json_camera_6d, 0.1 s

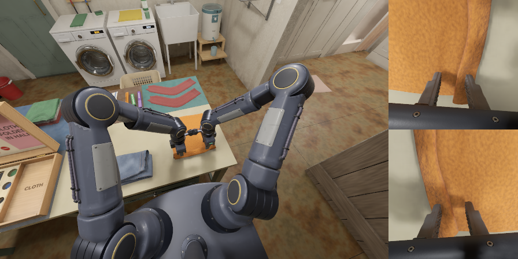R 66 83 798, 0 56 83, -28 -79 54, 36. L -76 117 775, 0 57 82, 28 79 -54, 36. Base. Head -16 56. Camera 1556, 0 -56 -83
{"right": {"position": [0.066, 0.083, 0.798], "rotation": [-0.961, 0.229, -0.155, -0.276, -0.794, 0.542], "gripper": 0.036}, "left": {"position": [-0.076, 0.117, 0.775], "rotation": [0.961, -0.227, 0.157, 0.276, 0.792, -0.545], "gripper": 0.036}, "base": [0.000, 0.000, 0.000], "head": [-0.282, 0.971]}

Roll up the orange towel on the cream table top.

{"right": {"position": [0.065, 0.079, 0.800], "rotation": [-0.961, 0.228, -0.155, -0.276, -0.794, 0.542], "gripper": 0.036}, "left": {"position": [-0.077, 0.113, 0.777], "rotation": [0.961, -0.228, 0.157, 0.276, 0.792, -0.544], "gripper": 0.036}, "base": [0.000, 0.000, 0.000], "head": [-0.282, 0.971]}
